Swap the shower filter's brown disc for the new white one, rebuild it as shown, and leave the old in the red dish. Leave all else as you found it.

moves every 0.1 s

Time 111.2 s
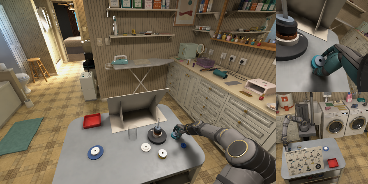C531 R560664389466594498495500600031t512508604i512567605m505537556e574580298

Rt500497500i500503500
Rt500495500i500507500m500500502
Rt500497500m500500504
Rm500500505
Rm500500504
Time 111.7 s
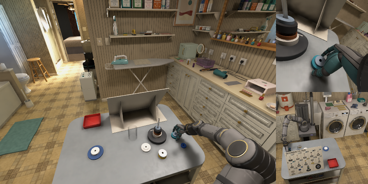C531 R560664389466594498495500600037t512505604i512573605m505536559e574580298

hold
Rm500500502
Rm500500501
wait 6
R499493500
R499486500t500499500i500502500
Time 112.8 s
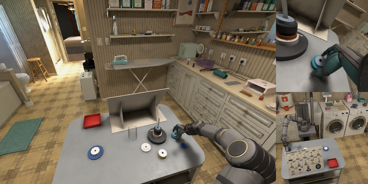C531 R560664389466594498495500600038t512504604i512574605m505536562e574579298

R498474501500499500500
R497465501500498500500
R492454501500496500500i501501500
R485446500500495500500
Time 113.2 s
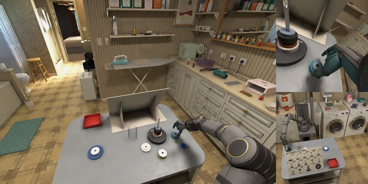C531 R560656389466594498494500600039t512504604i512575605m505536562e571575296

R476441499500494500500
R468440499500493500500
R460443499500493500500
R456447499500493500500
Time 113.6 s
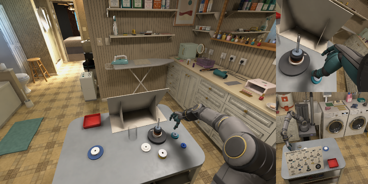C531 R551635389467594496487500599040t512503604i513576605m505536562e563566292

R455454499500494501500
R457462499499495501500
R462473499499496501500
R468484500500497500500
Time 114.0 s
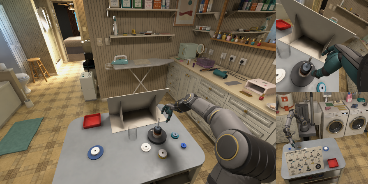C531 R537622388467594493481500598040t512503604i513576605m505536562e556561290

R476495500500498500500
R485502500
R492504500
hold
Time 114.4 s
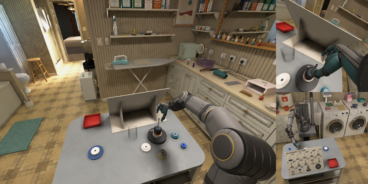C531 R530621388467594493479500598040t512503604i513576605m505536562e554560290

R499502500
hold
hold
hold
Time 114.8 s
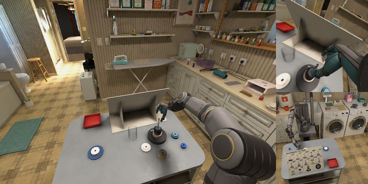C531 R530622388467594493479500598040t512503604i513576605m505536562e554560290

R501506501
R501514501
R501525500
R500535500
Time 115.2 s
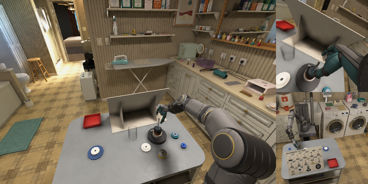C531 R530626388467594493479500598040t512503604i513576605m505536562e555561291

R500543500
R500549500e518516513
R500546500e517517513
R500540500
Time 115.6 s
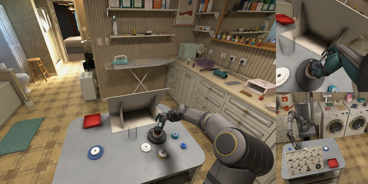C531 R530641388467594492479500598040t512503604i513576605m505536562e559565295

R500530500
R500521500
hold
R500505500
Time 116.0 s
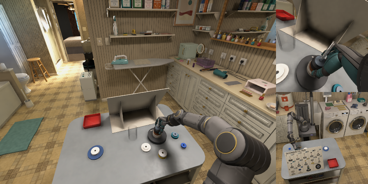C531 R530648388467594493479500598040t512503604i513576605m505536562e562569298

hold
Rt500503500i499497500
Rt500509500i499491500
Rt500512500i500488500
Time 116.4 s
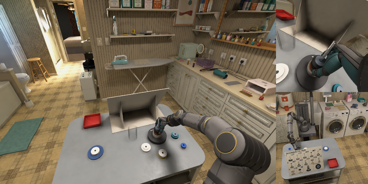C531 R530648388467594493479500598032t512508604i512570605m505536562e562569298

Rt500501500i500499500
Rt501504500i501496500m500500499
Rt501504500m500500497
Rt501506500i501495500
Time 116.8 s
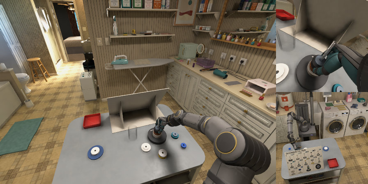C531 R530648388467594493479500598028t513511605i513567606m505537560e562569298

Rt500506499i500495499m500500497
Rm500500497
Rt500506499i500495499
Rm500500498
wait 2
R500496501
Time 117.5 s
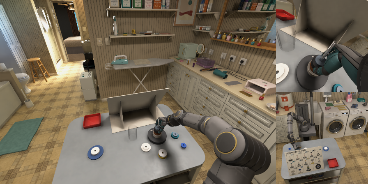C531 R530648388467594493479500598027t513512604i513566605m505537556e562569298

R500491501
R500484501
R500479500
R500472500
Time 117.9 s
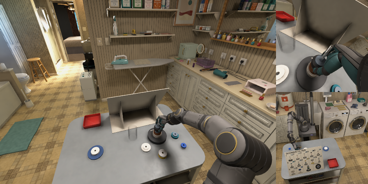C531 R530644388467594493479500598027t513512604i513566605m505537556e561567296

R500466500
R500460501
R500457501500501500500
R500458501500502500500
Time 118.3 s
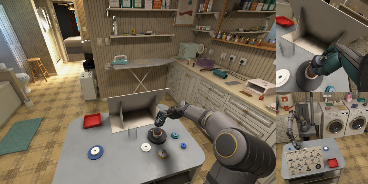C531 R530633388467594493479500598027t513512604i513566605m505537556e557563293

R500461500
R501467500
R502473499500501500500
R505481496
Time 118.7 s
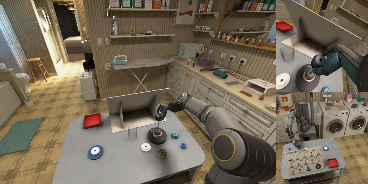C531 R530621388467594494481500598027t513512604i513566605m505537556e554560290

R509489492500501500500
R513497488
R517504485500502501500
R521512482
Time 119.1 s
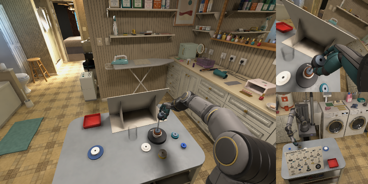C531 R534619385467594494482500598027t513512604i513566605m505537556e553558286

R523519479499502500500
R525527477499502500500
R525533477499503500500
R525539477500503500500
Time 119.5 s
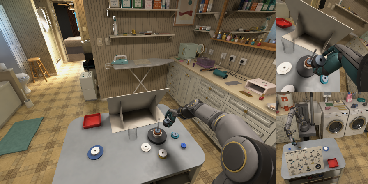C531 R542626378466594495485500599027t513512604i513566605m505537556e554557282

R523543479500503500500
R520547482500503500500
R516549485500503500500
R513549488
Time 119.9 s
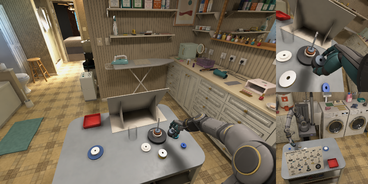C531 R548641372466594496488500599027t512512604i513566605m505537556e560560280

R510547491499502499500
R506542494499502499500
R503537497
R501531498500501500500
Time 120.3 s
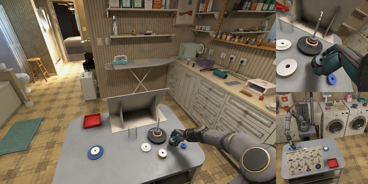C531 R551655369466594496490500600027t512512604i513566605m505537556e568565283

R501525499500501500500
R500518500
R500512500
hold
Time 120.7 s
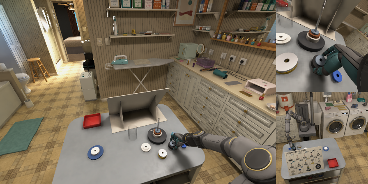C531 R551662369466594496491500600027t512512604i513566605m505537556e572569285

R500504500t500504500i500496500
Rt500501500i500499500
Rt500499500i500501500
Rt500499500i500501500
Rt500498500i500502500
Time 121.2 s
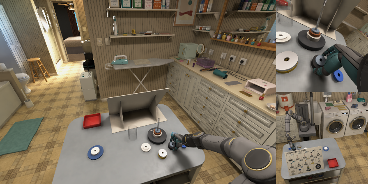C531 R551663369466594496491500600029t512510604i512568605m505537556e572570285

Rt500497500i500502500
Rt500494500i500506500m500500501
Rm500500503
Rm500500504
Rm500500504
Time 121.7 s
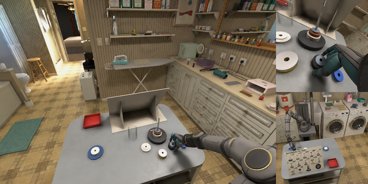C531 R551663369466594496491500600037t512505604i512574605m505536559e572570285

Rm500500503
hold
Rm500500501
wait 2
R500493501
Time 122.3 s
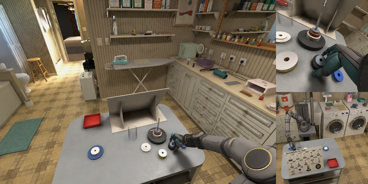C531 R551663369466594496491500600038t512504604i512574605m505536562e572570285

R500485501t500498500i500502500
R500473501t500494500i500507500
R499463501
R495451504500498501500
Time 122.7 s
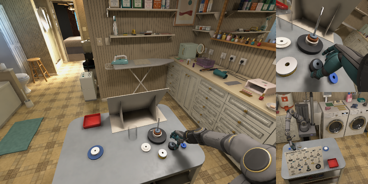C531 R551655369466594497491500600046t512499604i512580605m505536562e569566283

R491443508500497502500
R485437513500495502500
R479437519500495502500
R472439524500494502500
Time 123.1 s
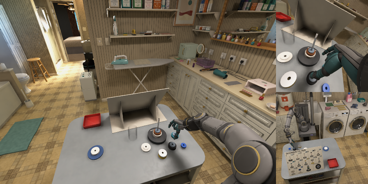C531 R546635373465593495486500599048t512498604i512581605m505536562e559559280

R467445529500494503500
R465455531499495503500
R465466531499496502500
R469480527500497502500
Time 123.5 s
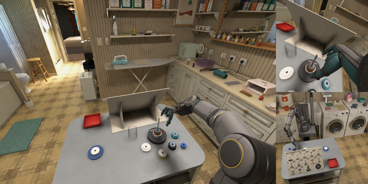C531 R535621383463592492481501598048t512498604i512581605m505536562e554558285

R474491523
R482501516501498501500
R489506510
R495506505
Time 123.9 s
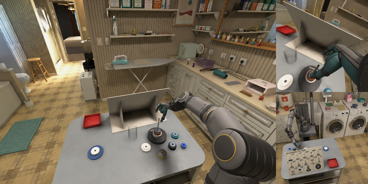C531 R529620388462592492478500598048t512498604i512581605m505536562e554560290

R499504502500500500500
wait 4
Rt500498500i500502500
Rt500495500i500505500
Rt500493499i500507499
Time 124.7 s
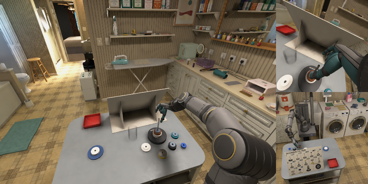C531 R529621388462592492479500598051t512496604i512584605m505536562e555561291

Rt501493499i501505499
hold
Rt500498500
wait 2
R500505500t500505501i500495501
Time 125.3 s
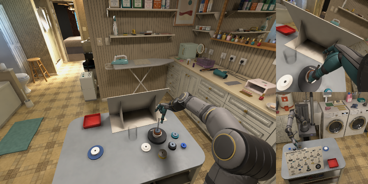C531 R529621388462592492479500598060t513489603i513588604m505536562e555561291

R500511500t500509500i499490497
R500516500t500512496i500488493
R500518500t500510494i500490489
R500519500i500491488e509506504
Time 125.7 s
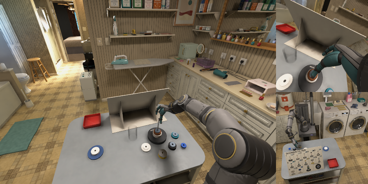C531 R529625388462592492479500598039t512504602i513574599m505536562e556562291

R500519500t501501493i501490493
R500519500t496496492i500497496
R500519500i500497499
R500519501t499499488i500498500
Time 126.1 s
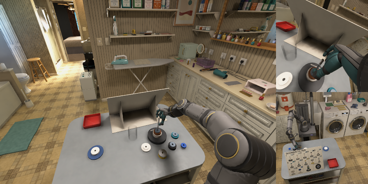C531 R529631388462592492479500598031t514507598i513566591m505536562e558564293

R500520501t500506492
R500520501t499501499
R500519500t500502500i501496499m500500498
R500519500t500502499i500499500m500500501
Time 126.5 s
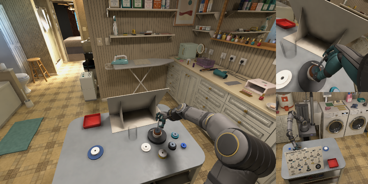C531 R529638388462592492479500598028t513509593i514563591m505536562e560566295

R500519500t500503497i500501500m500500501
R500519500
R500519500t500502499i500501500
R500519500t500503499i500497499m500500499
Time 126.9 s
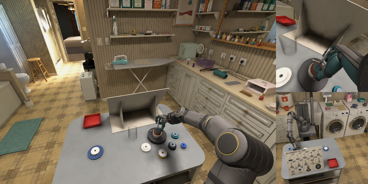C531 R529644388462592492478500598025t513513591i514564591m505536563e562568297

R500519500t500501500i499500500m500501500
R501519500t500501500i500499500m500500499
R500519500i500501500m500500501
R500517500i500501500
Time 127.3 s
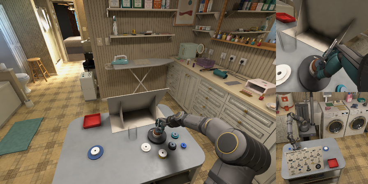C531 R529650388462592492479500598022t513515590i514563591m505537562e564571298

R500514500
R500510500
hold
hold
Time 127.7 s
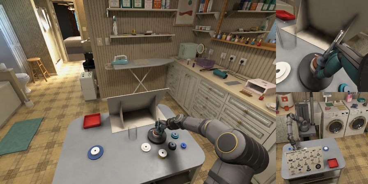C531 R529654388462592492479500598022t513515590i514564591m505537563e565572300

hold
Rt500502500i500497500
Rt501504500i501495500
Rt501504500
Rt501503500i501495500
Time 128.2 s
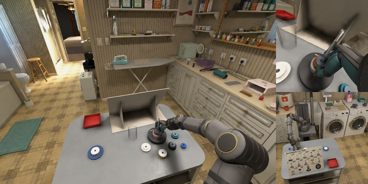C531 R529654388462592492479500598018t514517591i514560591m505537563e565573300

Rt500499500i500499500m500500499
Rt500501499i500498499m500500497
Rt500502499
Rt500504499i500497499m500500497
